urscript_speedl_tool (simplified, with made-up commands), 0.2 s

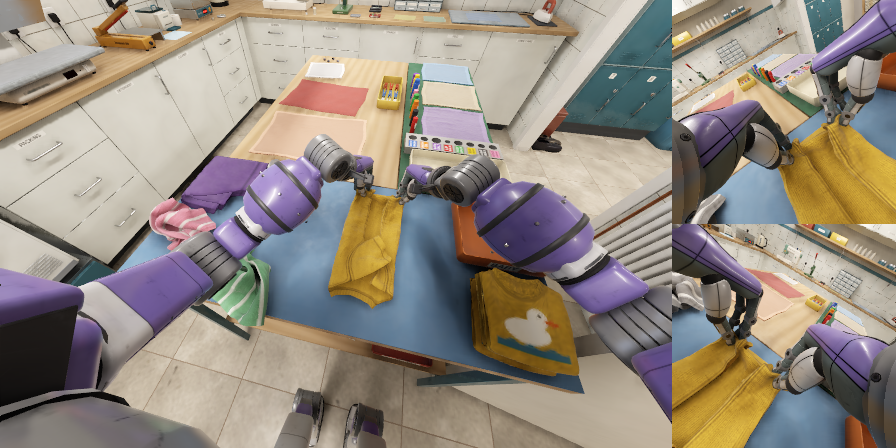R 180 443 421, -17 98 13, -3 -13 99, 0, tips 16 35 126, 25 49 125, 3 52 127, -13 47 121. L 81 442 449, 20 98 4, -43 13 -89, 2, tips 15 -36 126, 21 -53 126, 4 -54 126, -13 -47 121. Base. Camera 501, 0 80 60, 100 0 0

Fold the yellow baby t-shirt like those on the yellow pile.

right: speedl(in_tool([0.028, -0.037, -0.075, -0.20, -0.03, 0.00]), a=5)
right: rq_move(255)
right: set_thumb([0.000, 0.000, 0.000])
right: set_index([0.000, 0.000, 0.000])
right: set_middle([0.000, 0.000, 0.000])
right: set_ring([0.000, 0.000, 0.000])
left: speedl(in_tool([0.021, 0.043, -0.075, 0.20, 0.04, 0.03]), a=5)
left: rq_move(255)
left: set_thumb([0.000, 0.000, 0.000])
left: set_index([0.000, 0.000, 0.000])
left: set_middle([0.000, 0.000, 0.000])
left: set_ring([0.000, 0.000, 0.000])
set_base([0.000, 0.000, 0.00])
